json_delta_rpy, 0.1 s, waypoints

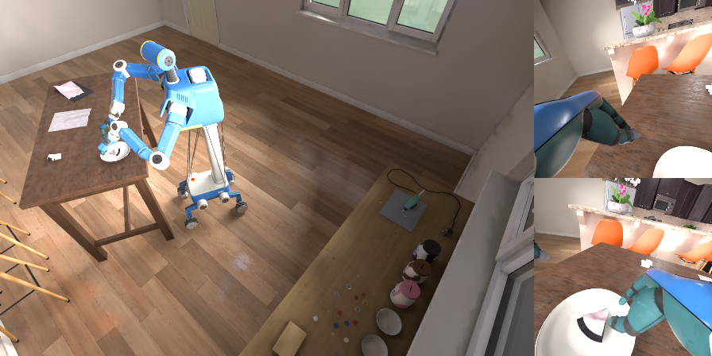R 561 -8 98, 4 48 -87, 100 -7 1, 14, tips 15 27 124, 15 67 125, 6 44 74. L 581 189 149, 33 -35 -88, -73 -68 0, 0, tips 16 -40 126, 16 -54 126, 6 -44 67. Base. Camera 98 1744 1362, -24 -61 -76, -93 37 0

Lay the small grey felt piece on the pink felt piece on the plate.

{"right": {"position": {"x": 3.2, "y": -44.3, "z": 14.1}, "rotation": {"roll": 0.0, "pitch": 0.1, "yaw": -9.5}, "thumb": {"thumb_x": 0.1, "thumb_y": -0.2, "thumb_z": 0.0}, "index": {"index_x": -0.2, "index_y": 0.3, "index_z": 0.0}, "middle": {"middle_x": -0.1, "middle_y": 0.3, "middle_z": -0.8}}, "left": {"position": {"x": -6.1, "y": -14.8, "z": -8.2}, "rotation": {"roll": 0.4, "pitch": -0.1, "yaw": -7.0}, "thumb": {"thumb_x": -0.8, "thumb_y": -8.9, "thumb_z": -2.5}, "index": {"index_x": 1.1, "index_y": 8.7, "index_z": -3.0}, "middle": {"middle_x": 0.0, "middle_y": 0.5, "middle_z": -1.7}}, "base": {"forward": 0.0, "left": -0.5, "turn_left": -0.1}}
